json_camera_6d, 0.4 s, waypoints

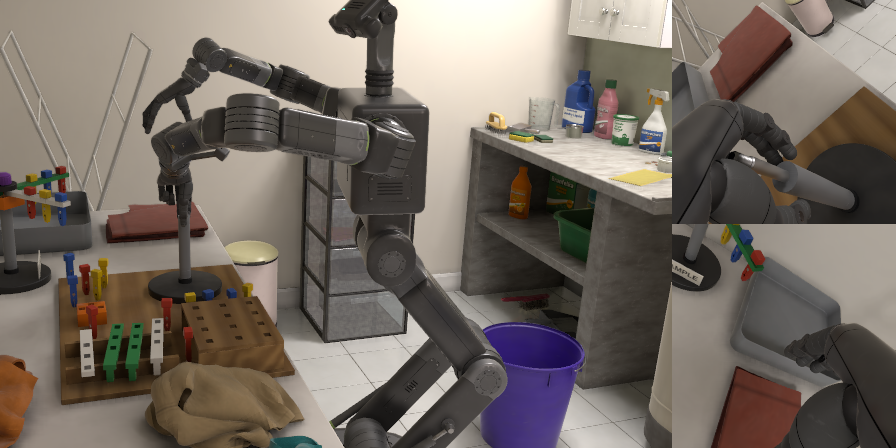R -438 -250 2090, -4 95 30, -99 0 -12, 96, tips 15 -12 123, 21 106 124, 4 106 125, -13 107 122, -28 104 102. L -349 -15 1810, -3 95 30, 18 30 -94, 35, tips 15 -22 124, 24 -72 125, 7 -72 125, -10 -41 65, -22 -39 59. Base. Camera 1542, 4 -95 -30
{"right": {"position": [-0.438, -0.250, 2.090], "rotation": [0.119, 0.305, -0.945, -0.992, 0.001, -0.124], "gripper": 0.096, "thumb": [0.015, -0.012, 0.123], "index": [0.021, 0.106, 0.124], "middle": [0.004, 0.106, 0.125], "ring": [-0.013, 0.107, 0.122], "little": [-0.028, 0.104, 0.102]}, "left": {"position": [-0.349, -0.015, 1.810], "rotation": [0.983, -0.026, 0.180, 0.179, 0.299, -0.937], "gripper": 0.035, "thumb": [0.015, -0.022, 0.124], "index": [0.024, -0.072, 0.125], "middle": [0.007, -0.072, 0.125], "ring": [-0.010, -0.041, 0.065], "little": [-0.022, -0.039, 0.059]}, "base": [0.000, 0.000, 0.000]}

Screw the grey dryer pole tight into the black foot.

{"right": {"position": [-0.438, -0.250, 2.090], "rotation": [0.119, 0.303, -0.945, -0.992, 0.001, -0.124], "gripper": 0.096, "thumb": [0.015, -0.012, 0.123], "index": [0.021, 0.106, 0.124], "middle": [0.004, 0.106, 0.125], "ring": [-0.013, 0.107, 0.122], "little": [-0.028, 0.104, 0.102]}, "left": {"position": [-0.348, -0.016, 1.812], "rotation": [0.754, -0.175, 0.633, 0.656, 0.253, -0.711], "gripper": 0.036, "thumb": [0.016, -0.021, 0.124], "index": [0.025, -0.072, 0.125], "middle": [0.007, -0.073, 0.125], "ring": [-0.010, -0.040, 0.066], "little": [-0.021, -0.039, 0.060]}, "base": [0.000, 0.000, 0.000]}
